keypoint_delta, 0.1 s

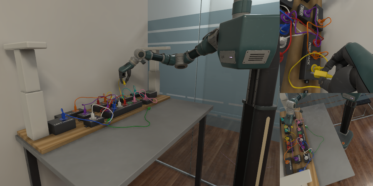R -114 199 1182, -13 97 21, -89 -3 -45, 1, tips 15 36 123, 16 59 125, 7 45 63, -10 43 57, -22 42 52. Base. Camera 402, 0 23 97, 100 1 0

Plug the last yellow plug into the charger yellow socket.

R500509523482488529490488534t501511496i502489496m500500500r500500500l500500500 B500500500
